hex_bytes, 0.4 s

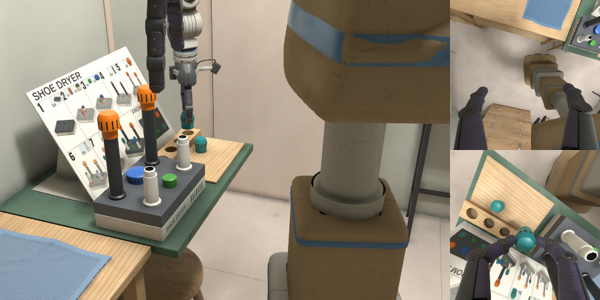R -100 511 1199, -1 100 0, 19 0 -98, 28, tips 0 -22 144, 0 22 145. L -64 164 552, 0 100 0, 6 0 100, 126, tips 0 75 146, 0 -74 147. Base. Camera 666, 0 45 89, 100 1 0

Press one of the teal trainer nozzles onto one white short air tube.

663BB45BD7FB80A87CE528008008008008008008017FC801800800800000800800800800800800800800800
